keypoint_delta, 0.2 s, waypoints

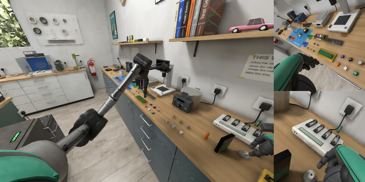R 492 436 238, -18 96 19, 71 -1 71, 14, tips 15 26 125, 15 68 125, 7 43 74, -10 40 66, -21 39 59. L 35 263 508, 0 100 0, 1 0 -100, 96, tips 15 12 123, 21 -106 124, 4 -106 125, -13 -107 122, -28 -104 102. Base. Head 25 22. Camera 492, -2 46 89, 100 4 0

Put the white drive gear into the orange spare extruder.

R500501499503501504497501497t500500500i500500500m500500500r500500499l500500500 L500500500 B500500500
